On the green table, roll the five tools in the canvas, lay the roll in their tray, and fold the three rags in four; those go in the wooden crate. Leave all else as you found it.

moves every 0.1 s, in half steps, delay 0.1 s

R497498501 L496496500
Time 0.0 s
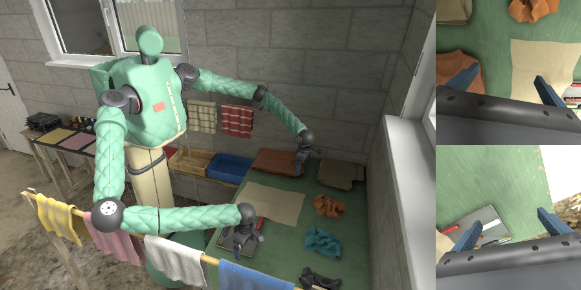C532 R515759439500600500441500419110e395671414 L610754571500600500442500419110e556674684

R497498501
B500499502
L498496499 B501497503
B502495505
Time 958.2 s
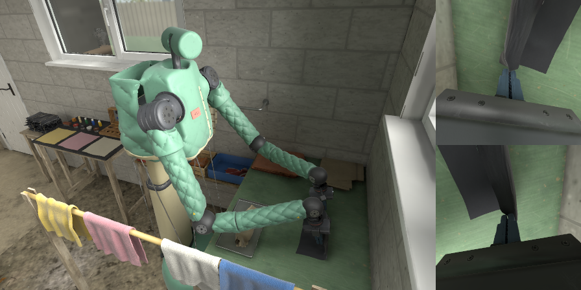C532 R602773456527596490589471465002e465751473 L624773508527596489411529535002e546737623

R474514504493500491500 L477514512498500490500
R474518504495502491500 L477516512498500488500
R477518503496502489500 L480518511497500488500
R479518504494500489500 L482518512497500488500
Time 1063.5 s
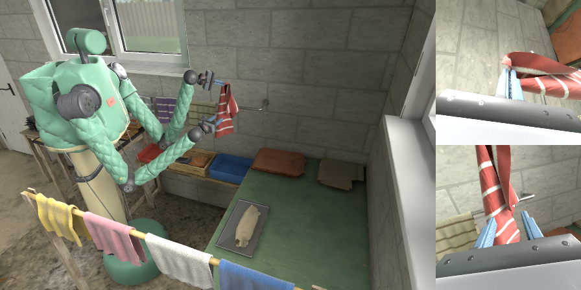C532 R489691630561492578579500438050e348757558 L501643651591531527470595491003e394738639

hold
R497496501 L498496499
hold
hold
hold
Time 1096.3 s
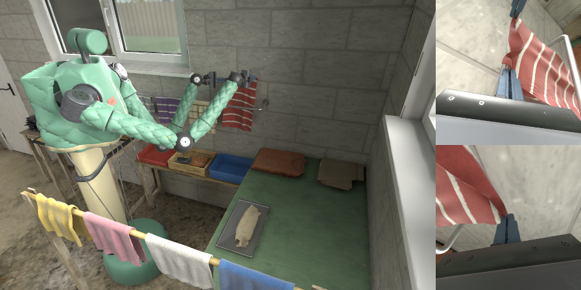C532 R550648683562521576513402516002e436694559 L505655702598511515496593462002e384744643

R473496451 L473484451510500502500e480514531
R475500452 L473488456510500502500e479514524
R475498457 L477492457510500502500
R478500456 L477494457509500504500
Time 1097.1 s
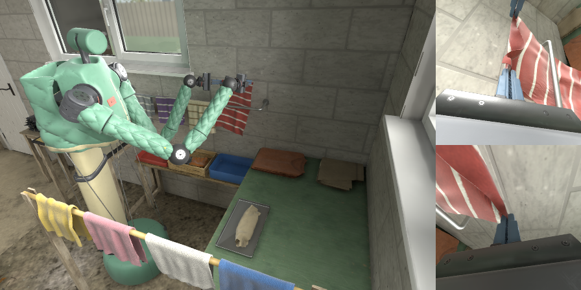C532 R541648665562521576513402516002e431702546 L497653685598512517492596475002e376748645

R478512456 L478512460507500503500e472510503
R479520454 L480516456507502503500e468512514
R479524454 L481518459508502501500e468516534
R477526457 L480524461508500501500e465516526
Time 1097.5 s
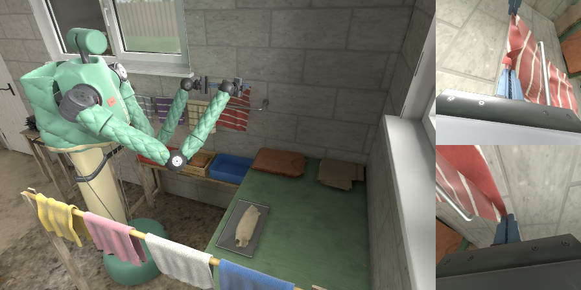C532 R536652655562521576513402516002e426708536 L492656676598513518490598480002e367752651

R480526461 L481526463507500503500
R482528462 L483526464507500503500
R482528462 L484526467508500501500
R483530464 L484526467506500501500
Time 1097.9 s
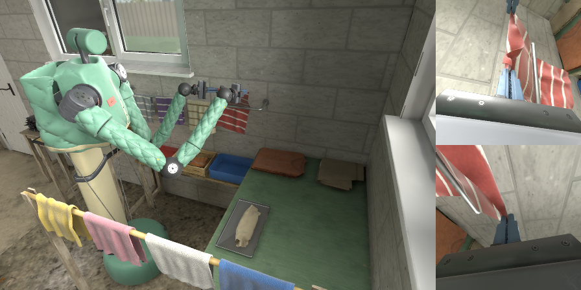C532 R533659647562521576513402516002e421713529 L489662669597514518489598486002e358755650

R484530467498502499500 L485526470506500502500
R483534469 L485530470506500502500
R483536469500502500500 L484532471506500502500
R485538470e472524479 L486534472506500502500e467508512
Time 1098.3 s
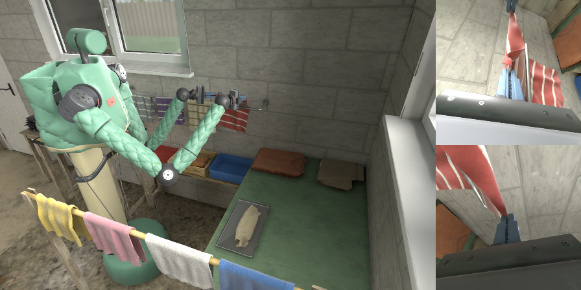C532 R530665641562521575513402517002e418717524 L486668663597514519488599489002e352756648

R486540472500502500500e470524483 L488536473506500502500e471510538
R489542476 L488540477506500502500e471510533
R489544480500502500500 L488540482506500502500
R491542485501502498500 L492538488506500502500
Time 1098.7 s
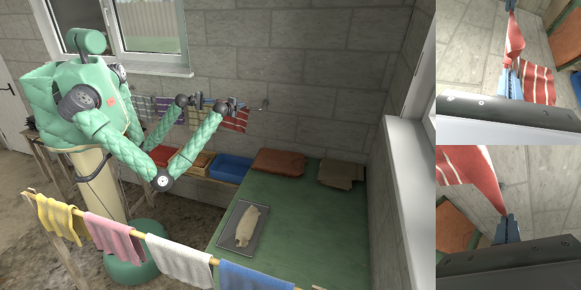C532 R527675634563521574514402516002e410723518 L484677657597515520486599494002e342759653

R493544491 L493538491506500502500
R496542494500502500500 L496538494506500502500
R496544498 L496538498
R497546501498504499500 L497542503504500502500
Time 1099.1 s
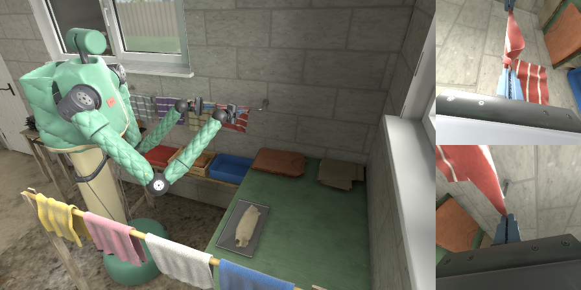C532 R526683632564521574514402516002e406726516 L483684655597516520484599497002e336759653

R497544501e483516510 L497540503506498502500
R497542503500502500500 L497540501
R497546501500502500500 L497542501504498502500e479500493
R497546501 L497542501506500502500e479502498
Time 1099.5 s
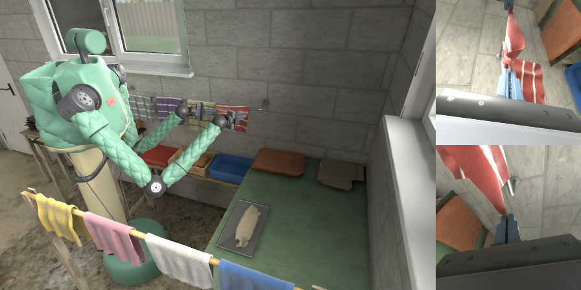C532 R526693632565521573514402516002e401730517 L483693655596517522483599500002e330760654

R498548499500502500500 L496542498506500502500e481500498
R498546499500502500500 L498542499504498502500e483500499
R497544501500502500500 L497542501504498502500e486500498
R497528501 L497526501
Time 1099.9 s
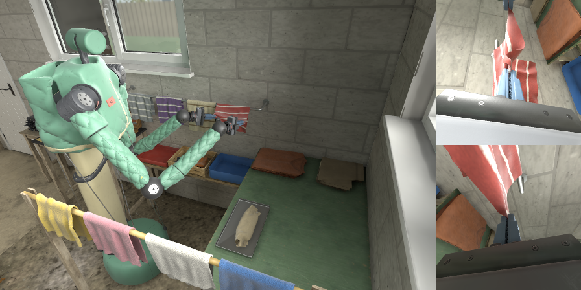C532 R526704632566521572514402515002e397733517 L483703655596517523481598503002e324760654

R497510501
hold
hold
hold
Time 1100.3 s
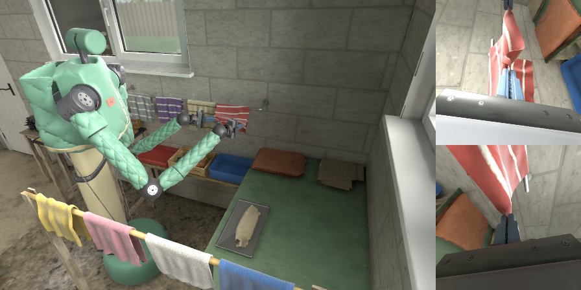C532 R526708632567521572514402515002e396734517 L483706655596518523481598504002e322760654

hold
R497494501 L498496504
R498494504
hold
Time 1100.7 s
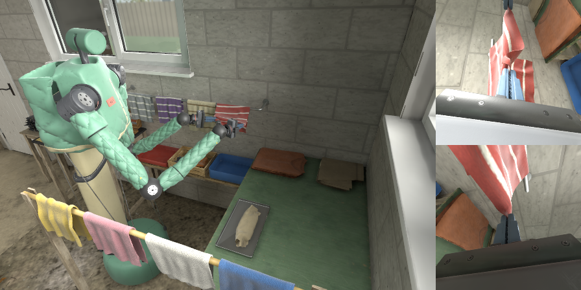C532 R526707632567521572514402515002e396734517 L483706655596518523481598504002e322760654

L497498501
hold
hold
R496472500 L497474501498500499500
R496446500 L498452499496502498500
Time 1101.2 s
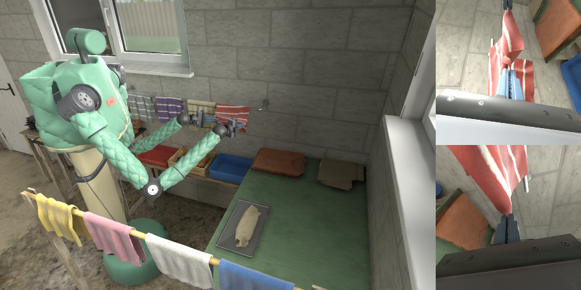C532 R526707632567521572514402515002e396734517 L483706655596518523481598504002e322760654

R497432501500498500500 L500438500494502498500
R497436501e530478500 L499442502495502496500
R497434501500496500500e530478502 L499442502495500496500
R497436503 L497442501494500498500
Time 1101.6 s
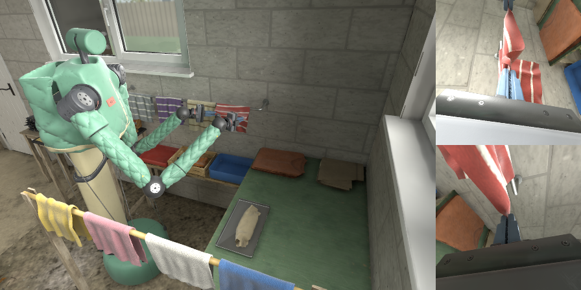C532 R526693632566521573514402516002e402730517 L484693655596516522483599500002e330760655

R497436503 L497442501494502498500
R497438503501498498500 L499446502494502498500
R498436506501496498500 L499444506494502498500e549494493
R500436511 L502444512493500497500e552492490
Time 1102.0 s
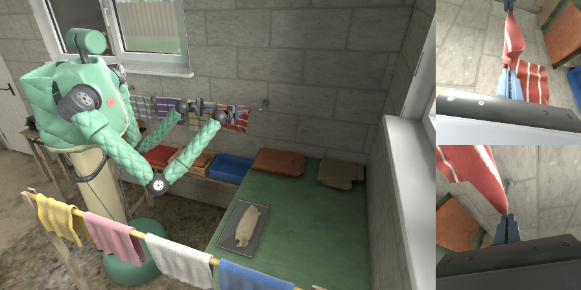C532 R526682633565521573514402516002e405727517 L484683656597516520485599496002e337760655

R503438519500498500500 L504444517493500497500e556492500
R506438527498498499500 L507444525493500497500e562492507
R509436534498498499500 L508444532494500498500
R510440537500498500500 L508450536494500498500
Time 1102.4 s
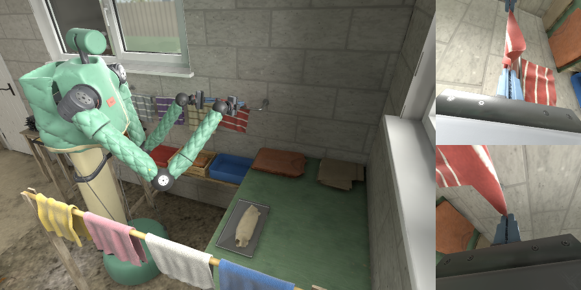C532 R528668638563521575513402516002e415719521 L486671660597515519486599491002e350758655

R511446540500498500500e540466539 L510452537493500497500
R511448540500498500500e537468540 L510456537493500497500
R511452540e535468541 L510460537491500496500
R513454540e534466543 L511464540491500496500
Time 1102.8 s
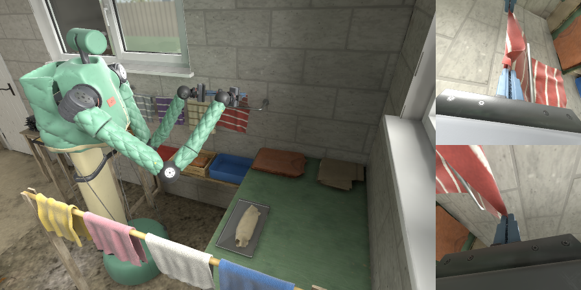C532 R531659645562521576513402516002e420715527 L488663667597514518488598487002e358756658

R514456543e533466545 L513466540489500495500
R516456548e533464549 L516466544488500497500
R519460552e532462551 L517470547488500497500
R519462552e531460550 L517472547490500498500
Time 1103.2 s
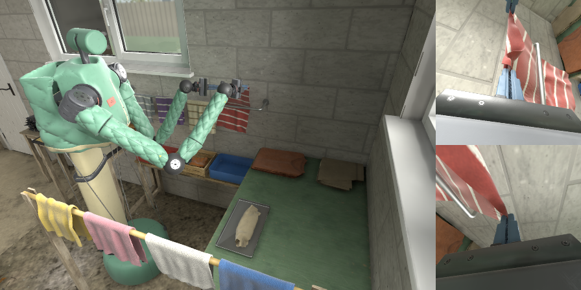C532 R535651655562521576513402516002e426708536 L492657676598513517490597479002e366754661

R519464552e530462552 L517474547489500495500
R517468551e526464550 L517476547489500495500
R518476549e523466549 L517482542488500497500
R519484543e518468545 L516486539490500498500
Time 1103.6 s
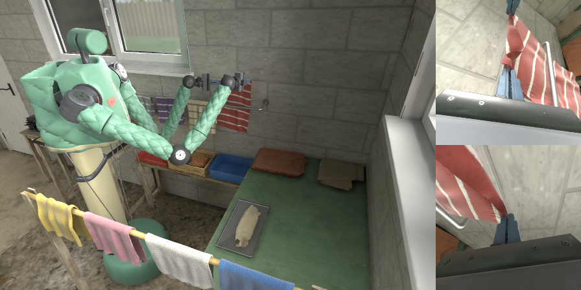C532 R540645666562521576513402516002e432701546 L497653687598512515493595471002e373751666

R518490540e514472543 L513494536490500498500
R518494540e513474540 L514496534493500497500
R518496545e513472545 L515500535493500497500
R520498544e513470545 L519502537493500497500
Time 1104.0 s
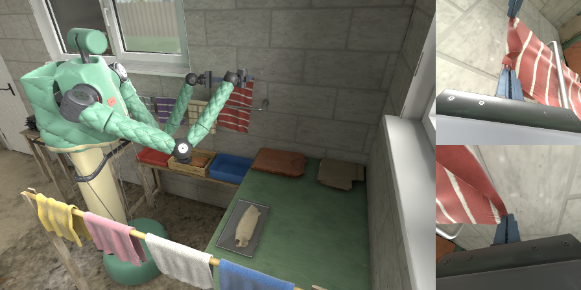C532 R545644677562521575513402516002e435695556 L501652696598512514494593464002e377749670

R521496546e513466545 L520504535492500499500
R521498542e513466545 L518506534492500499500
R520496539e512466542 L518504529493500497500
R520496535e511466540 L517504527493500497500
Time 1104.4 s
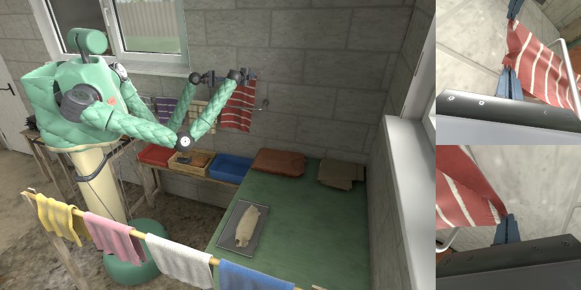C532 R550644686562521576513402516002e437690564 L506654703598511513495591459002e379748673

R518496529e510466537 L517504522492500499500
R517496522e511468531 L514504517492500499500
R514496513e509472524 L513502510493500497500
R510498507e507476518 L509500504494500498500
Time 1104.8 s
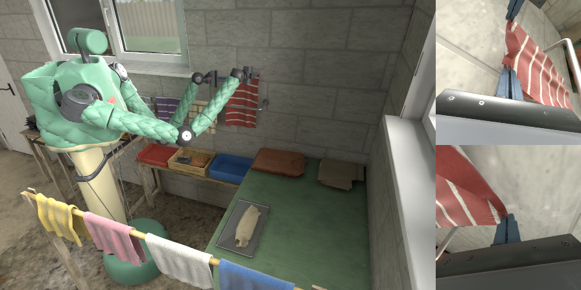C532 R554644692562521576513402516002e438686569 L509656707599511512496589454002e380747674

R510496498e507478514 L510498498496500498500
R508496491e508482508 L508498491
R508496486e509482504 L510500487
R508494486e509482504 L510498487
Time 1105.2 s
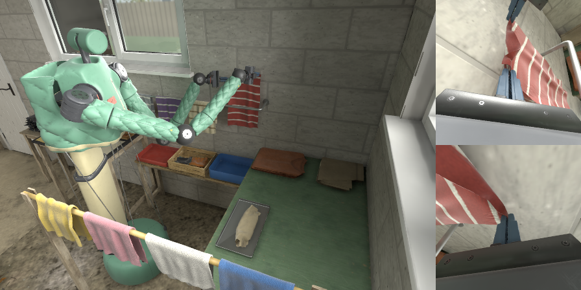C532 R557644692562521575513402516002e439684570 L512656707599510512497588452002e381747672

R506494485e507484503 L506498487
R501496487e506488502 L501498487
R498494490e505488504
Re503490508
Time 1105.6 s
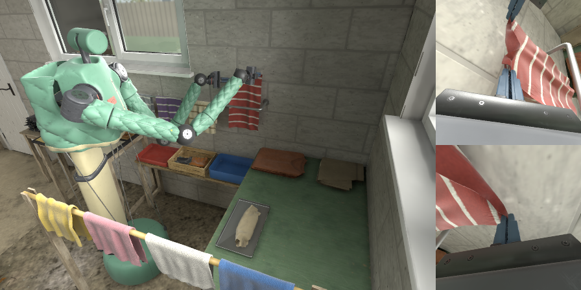C532 R559644689562521575513402516002e440684568 L514656705599510512497588452002e382747670

R496496498
hold
hold
hold
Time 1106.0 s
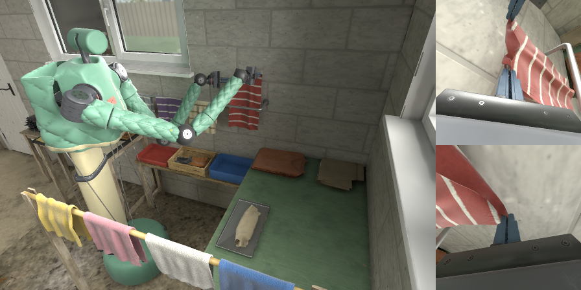C532 R559644689562521575513402516002e440684568 L513656705599510512497588452002e382747670

R496496494 L498496495
R494496493 L497496492
hold
hold
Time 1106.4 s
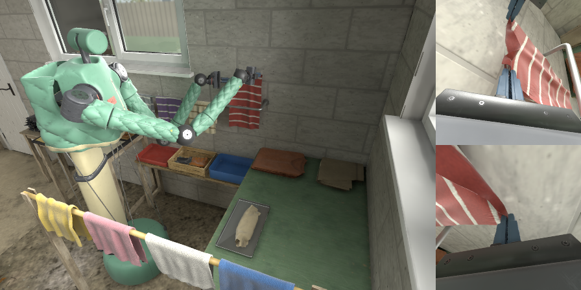C532 R559644689562521575513402516002e440684568 L514656704599510512497588452002e382747670

hold
R493496491 L494496493502500501500
R491496481 L491496485506500502500
R487496470 L488496477508500501500
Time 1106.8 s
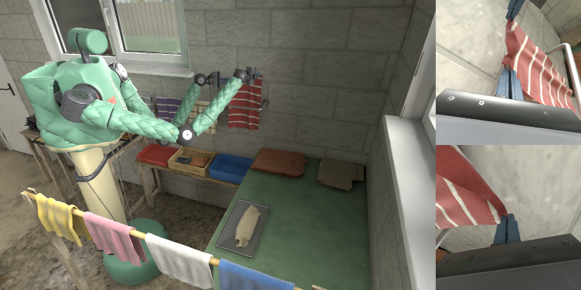C532 R558644687562521575513402516002e439685567 L513657703599511512496589454002e382747670

R484496462 L486494472508500501500
R480496456 L484494467508500501500e498502484
R478496456500498500500 L483494464508498501500
R477498451 L482496462508498501500
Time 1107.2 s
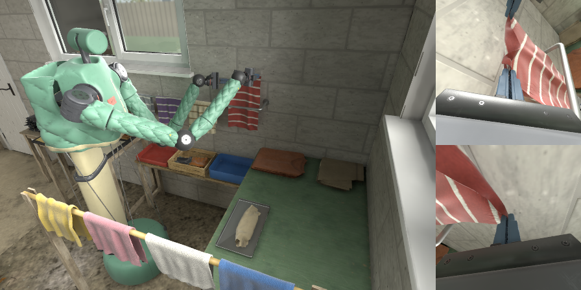C532 R555644679562521576513402516002e438689560 L510656697598511513495591459002e380748667

R476496450 L480496461508500501500
R475498448 L481496459507500503500
R474498450 L480496461507498503500
R476498448e492518468 L481496459508500501500e493502475
